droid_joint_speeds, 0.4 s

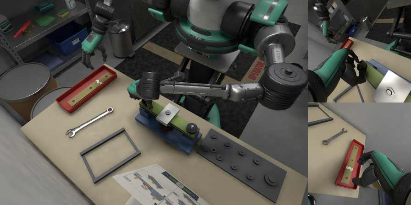R joints 116 103 -105 140 -118 71 -127, 402 -338 953, -1 1 -100, 98 -20 -1, 54, tips 15 12 125, 24 81 125, 7 81 125, -10 40 66, -22 39 60. L joints 103 28 -94 89 126 -69 -62, 447 -25 955, 0 1 -100, 46 89 1, 17, tips 18 -25 108, 17 -70 108, 7 -44 68, -10 -41 59, -22 -41 53. Torso joints 224. Base. Camera 772 282 1542, -46 -38 -80, -60 80 -3

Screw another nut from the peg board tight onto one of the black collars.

[0.00, -0.01, 0.00, 0.00, 0.00, 0.00, 0.01, 0.44, 0.000, 0.000, 0.000, 0.000, 0.000, 0.000, 0.000, 0.000, 0.000, 0.000, 0.000, 0.000, 0.000, 0.000, 0.000, 0.65, 0.29, -0.66, 0.82, -0.92, 1.09, 2.40, 0.83, 0.000, 0.000, 0.000, -0.001, 0.004, 0.000, 0.000, 0.000, 0.008, 0.000, 0.000, 0.008, 0.000, 0.001, 0.008, 0.001, 0.000, 0.000, 0.000]
